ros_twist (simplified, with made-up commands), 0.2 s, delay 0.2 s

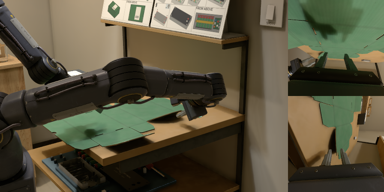R 650 -190 837, 11 83 -55, -1 55 83, 28. L 425 -30 853, 73 1 -68, -1 100 1, 54. Base. Camera -160 -1176 1287, 54 79 -30, 82 -57 -3

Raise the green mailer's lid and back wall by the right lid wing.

right_twist: {linear: {x: 0.001, y: 0.035, z: -0.022}, angular: {x: 0.19, y: 0.02, z: 0.00}}
right_gripper: {position: 0.031}
left_twist: {linear: {x: -0.067, y: -0.064, z: -0.082}, angular: {x: -0.03, y: -0.17, z: -0.02}}
left_gripper: {position: 0.060}
cmd_vel: {linear: {x: 0.000, y: 0.000}, angular: {z: 0.00}}
